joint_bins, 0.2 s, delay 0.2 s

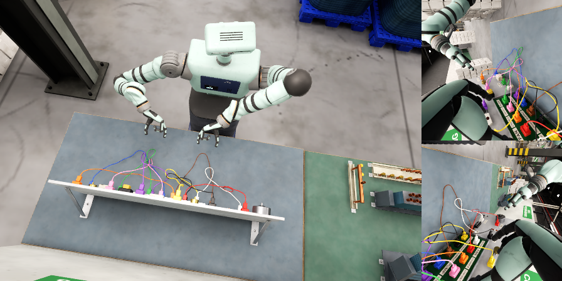R joints 14 60 23 142 111 -86 -32, 394 -254 298, 76 0 -64, 0 100 0, 48, tips 13 -2 104, 13 81 104, 6 36 63. L joints 150 42 -126 141 25 -49 91, 395 -15 288, 76 -1 -65, 0 100 0, 49, tips 13 3 104, 12 -81 104, 5 -37 62. Torso joints 237. Base. Camera 760 -5 1290, -36 0 -93, -15 99 6

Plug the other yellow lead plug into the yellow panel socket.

done
